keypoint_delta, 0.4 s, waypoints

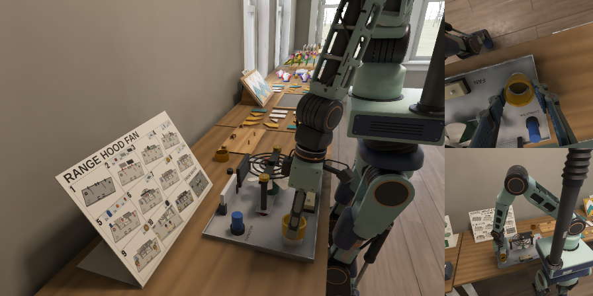R 152 459 525, -10 99 4, -36 0 -93, 56. Base. Camera 535, -2 44 90, 100 5 0

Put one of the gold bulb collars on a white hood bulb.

R500510501496499489504499509 B500500500
